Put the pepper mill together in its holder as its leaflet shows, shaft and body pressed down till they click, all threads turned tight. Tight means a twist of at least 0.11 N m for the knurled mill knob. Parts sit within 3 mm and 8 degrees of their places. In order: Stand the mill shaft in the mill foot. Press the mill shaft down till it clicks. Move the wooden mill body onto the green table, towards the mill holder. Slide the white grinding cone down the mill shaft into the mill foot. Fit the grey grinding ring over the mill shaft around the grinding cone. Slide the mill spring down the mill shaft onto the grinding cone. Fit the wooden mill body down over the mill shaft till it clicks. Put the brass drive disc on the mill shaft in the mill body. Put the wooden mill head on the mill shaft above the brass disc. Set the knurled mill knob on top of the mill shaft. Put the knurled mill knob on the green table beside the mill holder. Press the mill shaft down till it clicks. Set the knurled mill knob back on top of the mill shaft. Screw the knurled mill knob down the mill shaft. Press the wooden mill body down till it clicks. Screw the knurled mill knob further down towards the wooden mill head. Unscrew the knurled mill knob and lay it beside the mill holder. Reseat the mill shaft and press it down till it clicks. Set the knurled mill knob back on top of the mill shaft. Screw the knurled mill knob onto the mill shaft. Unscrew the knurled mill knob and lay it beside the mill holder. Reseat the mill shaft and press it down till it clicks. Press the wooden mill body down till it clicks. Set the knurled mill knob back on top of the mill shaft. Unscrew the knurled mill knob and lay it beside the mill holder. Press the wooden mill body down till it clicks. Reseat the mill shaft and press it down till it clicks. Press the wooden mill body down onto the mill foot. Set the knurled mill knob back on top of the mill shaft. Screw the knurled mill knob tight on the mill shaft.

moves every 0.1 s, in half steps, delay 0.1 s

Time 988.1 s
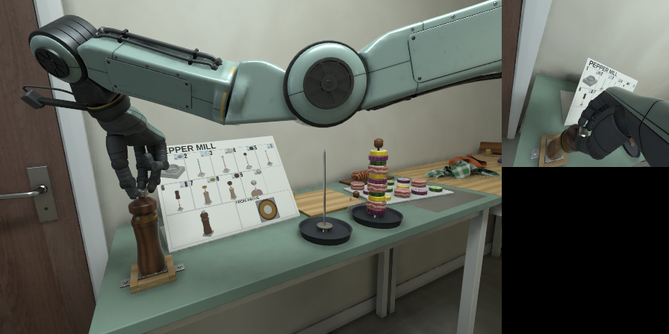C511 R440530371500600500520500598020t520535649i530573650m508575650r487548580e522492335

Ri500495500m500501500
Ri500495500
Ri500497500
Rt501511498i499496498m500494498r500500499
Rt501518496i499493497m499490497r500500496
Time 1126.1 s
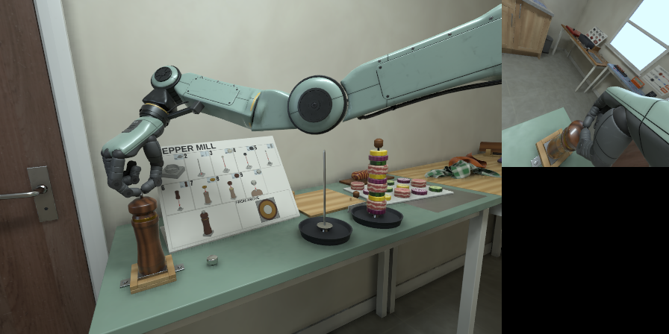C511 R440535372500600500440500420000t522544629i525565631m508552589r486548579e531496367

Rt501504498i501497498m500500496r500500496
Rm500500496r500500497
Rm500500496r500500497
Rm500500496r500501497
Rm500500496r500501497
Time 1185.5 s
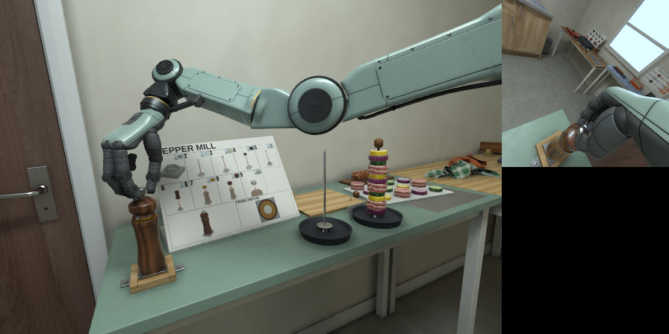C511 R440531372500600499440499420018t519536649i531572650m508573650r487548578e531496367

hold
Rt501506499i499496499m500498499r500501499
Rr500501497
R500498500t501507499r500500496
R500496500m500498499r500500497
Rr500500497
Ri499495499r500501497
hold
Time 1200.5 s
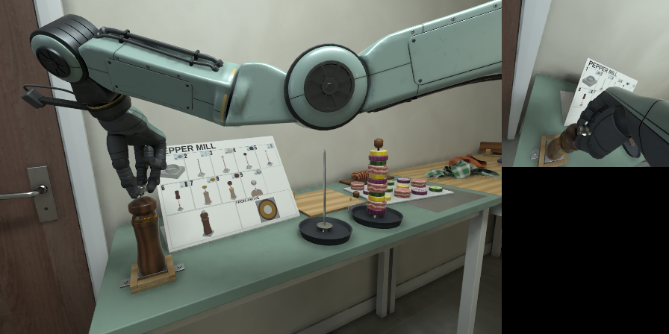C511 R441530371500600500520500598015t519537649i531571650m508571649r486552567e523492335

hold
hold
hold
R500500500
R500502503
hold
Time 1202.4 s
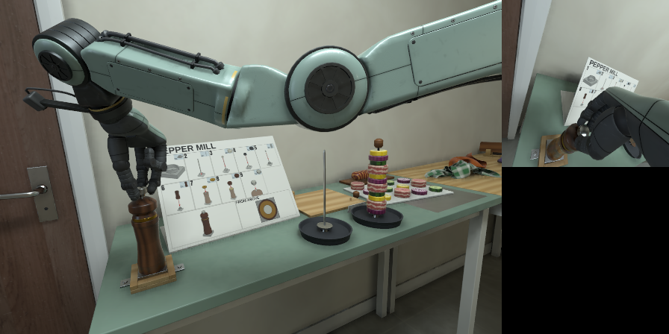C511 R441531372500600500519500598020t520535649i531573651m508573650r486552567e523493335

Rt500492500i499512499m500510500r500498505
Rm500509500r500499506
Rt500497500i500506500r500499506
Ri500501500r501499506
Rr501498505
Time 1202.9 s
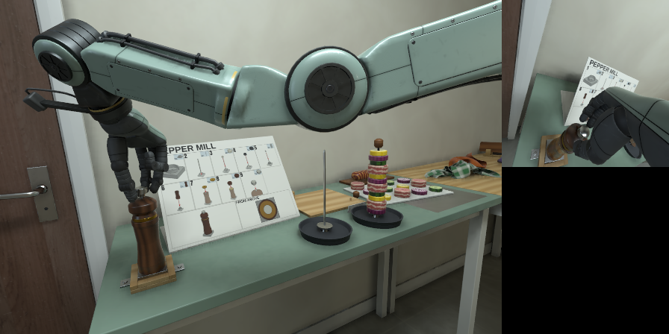C511 R441531372500600500519500598038t519527649i531585650m508584649r486550575e523493335

Rr501498505
hold
hold
R500478500
R500458500501494502500
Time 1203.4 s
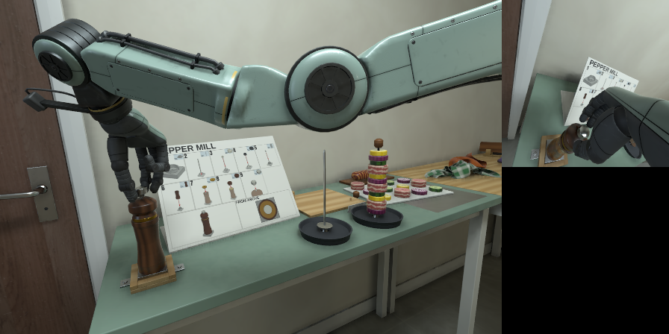C511 R441530372500600500520500598037t519528649i531584650m508584649r487548580e523492335

R500464500503484503500
R504486499504474505500
R504494499507468508500
R503498500508466509500
R503498500507466508500
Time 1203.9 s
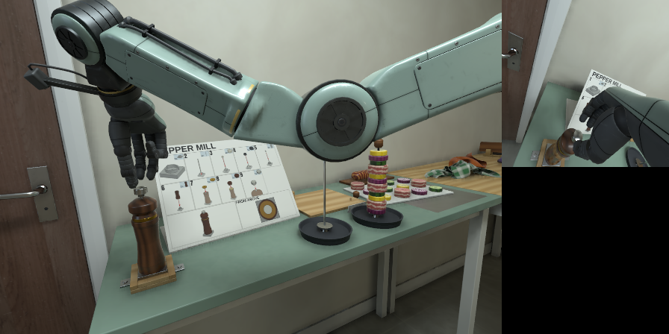C511 R441524372493600504495496600037t519528649i531584650m508584649r487548580e528507334

R503498500508466506500
R503498500509466508500
R503498500507466508500
R503498500505466509500
R503496500507466508500
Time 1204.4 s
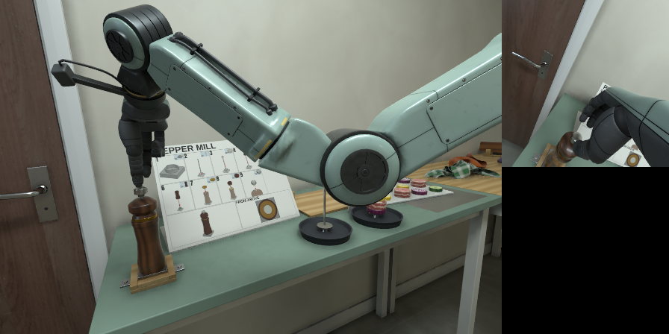C511 R441523372485599507466488593037t519528649i531584650m508584649r487548580e534518335

R503496500507466508500
R501496502505466509500
R503498503506466510500
R504498502508466509500
R504498502507466508500
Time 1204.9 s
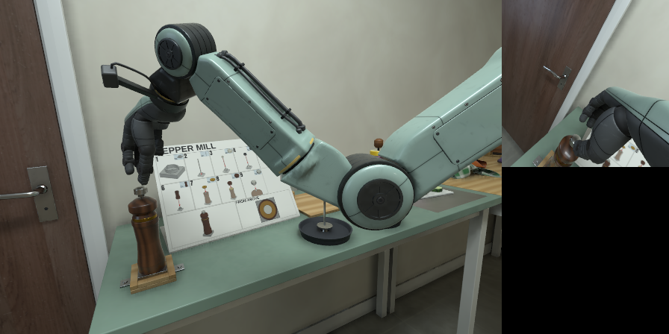C511 R441522372474596507436477574037t519528649i531584650m508584649r487548580e543531340

R501496502505466509500
R501496502505466509500
R501498502507466508500
R503498503507466508500
R504496502505466509500
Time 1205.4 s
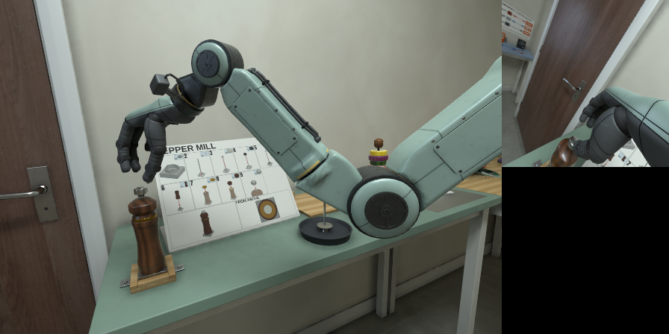C511 R441521372466594504419469550037t519528649i531584650m508584649r487548580e548536344

R503496503505468509500
R503496503504470507500
R501500502502476506500
R501500502503482503500
R501500502503486503500
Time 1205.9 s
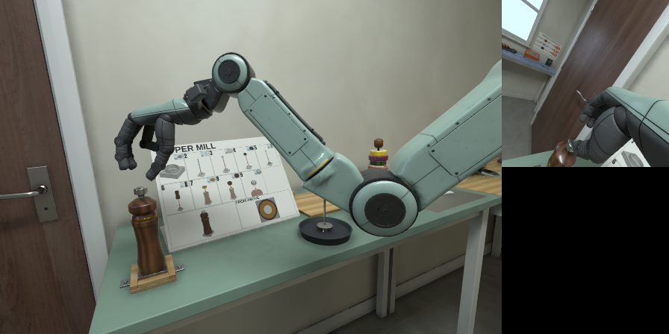C511 R442520372460592498411461525037t519528649i531584650m508584649r487548580e553538351

R500498500500490503500
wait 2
R500500500500500500500
hold
Ri500501500
Rt518507500i501513501m500506502r500500501
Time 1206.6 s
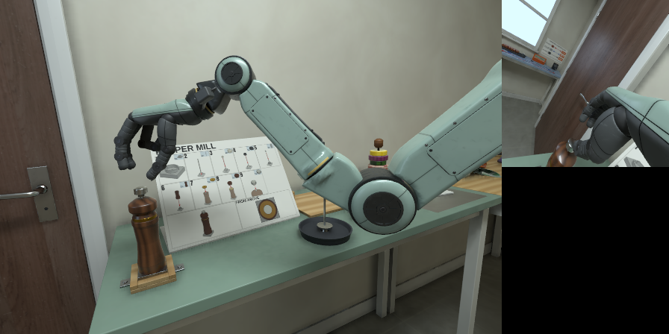C511 R442520372459591496410460519037t519528649i531584650m508584649r487548580e553538353

Rt547529492i503542496m501527505r499499518
Rt561553474i503565483m500565497r496531556
Rt544570454i502569468m498582479r492592556
Rt504572447i501546471m497567471r492617521
Rt489547463m498530481r495591485
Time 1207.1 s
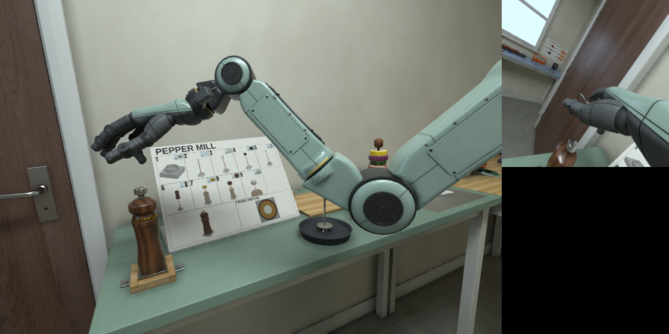C511 R442520372459591496410460519047t587601605i534664624m507670636r479629644e553538352

Rt491518485i500504496m499511490
Rt498498502i496487512m499495504r499512490
Rt497482513i489453531m499448522r501477514
Rt485467517i489415533m500393504r504415517
Rt470454510i494408518m502388459r508385477
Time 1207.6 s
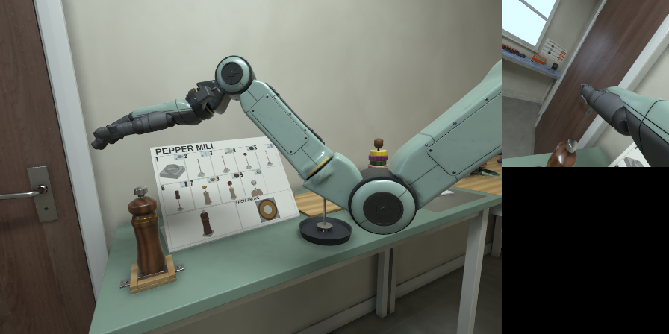C511 R442520372459591496410460519014t572611600i527642641m505647646r478655633e553538353

Rt460452496i499433501m503430445r508411445
Rt469464490r505463444
Rt483480494i500490497
Rt492493495m500499493r500500490
R500502500t497499497m500500494
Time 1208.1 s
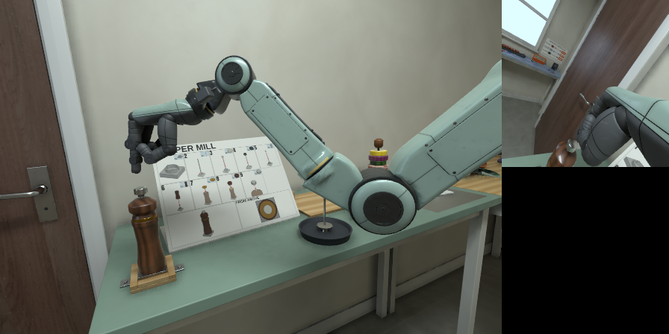C511 R442520372459591496410460519000t530554600i523559649m508552594r487548582e553538352

R500506500t498499498i500501500
R500512500
R500516500t497499497i500499500
R500516500
R500512500
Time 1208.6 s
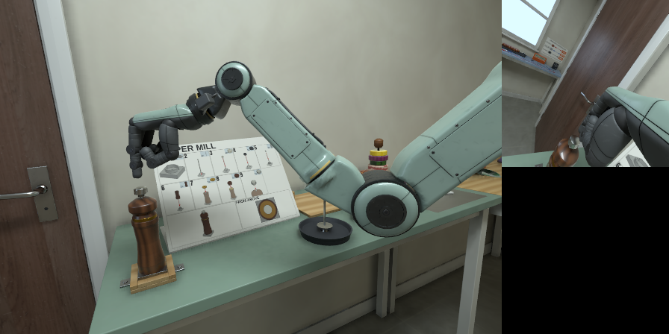C511 R442523372459591496410460519000t528553597i523559649m508552590r487548580e554539352

R500508500
hold
hold
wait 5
R500504500
R500508500
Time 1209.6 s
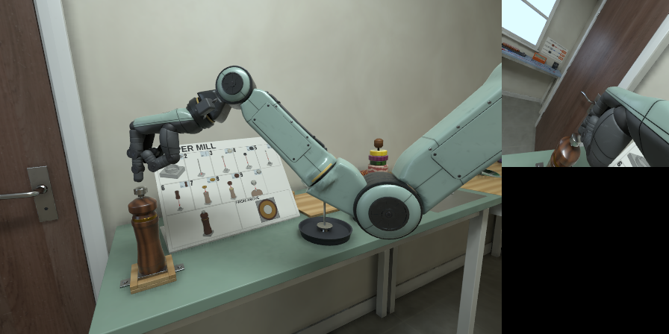C511 R442524372459591496410460519000t527553596i523558649m508552590r487548580e555540352

R500510500
R500508500
R500506500
R500506500
R500506500
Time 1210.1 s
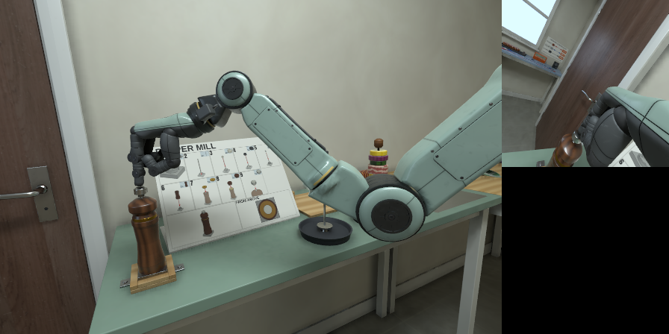C511 R442527372459591496410460519000t527553596i523558649m508552590r487548580e556541351

R498506501
R498510501
R498512501
hold
hold
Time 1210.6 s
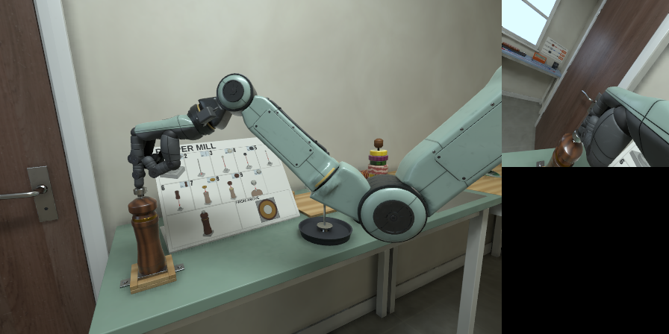C511 R441527373458591496411459519000t527553596i523558649m508552590r487548580e557542351

hold
R500514500
R500518500
R497522500
R497526500i500498499
R497528500
Ri501496499
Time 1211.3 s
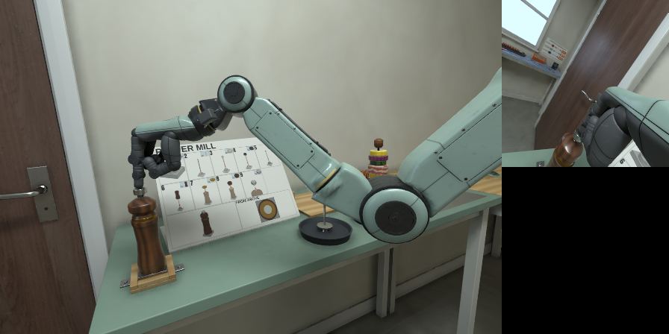C511 R442528372457590496411458519000t527553596i523560650m508552590r487548580e557542351

hold
Ri501494498
R497526500
Ri501494498
hold
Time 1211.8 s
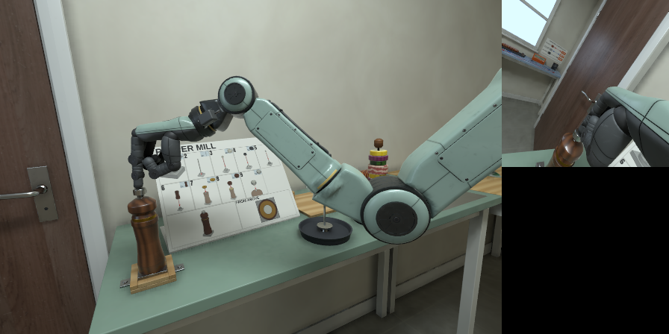C511 R441528372457590496411458519000t527553596i523560650m508552590r487548580e557542351

Ri501495499
Ri501494498
R498524501i501493498
R498520501
R497516503i500495498
R497512503
